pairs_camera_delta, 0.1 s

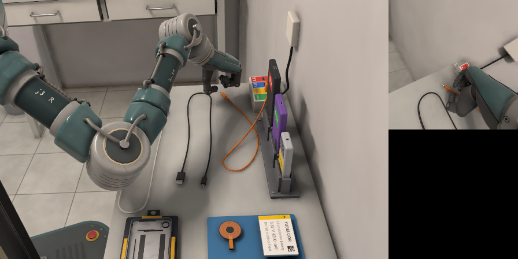R 70 -97 1023, 7 78 63, 88 -34 32, 8, tips 17 29 106, 18 60 106, 6 44 73, -10 40 65, -22 39 59. Base. Camera 597, -6 -78 -63

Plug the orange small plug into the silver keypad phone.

position x=+1 y=+0 z=+1 rotation rx=+0.0 ry=+0.0 rz=+0.2 grip=-2 thumb thumb_x=+1 thumb_y=+4 thumb_z=+0 index index_x=+0 index_y=-1 index_z=+0 middle middle_x=+0 middle_y=+0 middle_z=+0 ring ring_x=+0 ring_y=+0 ring_z=+0 little little_x=+1 little_y=+0 little_z=+0 | base forward=+0 left=+0 turn_left=+0.0
